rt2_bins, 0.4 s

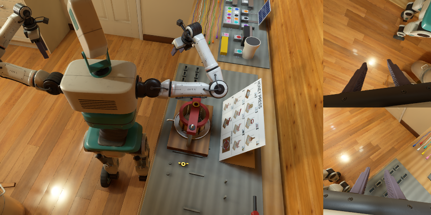R 366 -355 323, 42 27 -87, 55 -84 1, 44. L 319 410 320, 1 0 -100, -90 -43 -1, 62. Base. Camera -655 -326 1178, 58 3 -81, 6 -100 0

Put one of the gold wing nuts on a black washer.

0 128 128 128 128 128 128 167 128 128 128 128 128 128 131 209 128 128
